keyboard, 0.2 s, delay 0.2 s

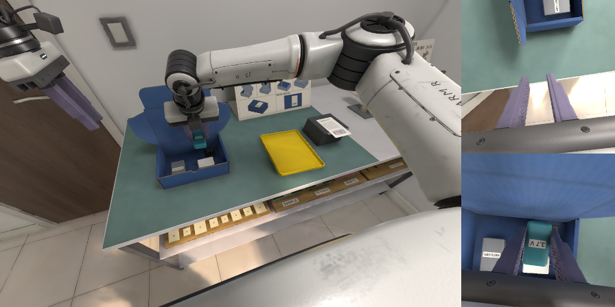R -110 358 395, -9 93 36, 97 0 24, 40. L -372 255 342, 14 99 3, 30 -1 -95, 30. Base. Head -17 49. Camera 1324, 0 75 66, 100 0 0

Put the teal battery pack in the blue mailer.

R> a3 f42 x10
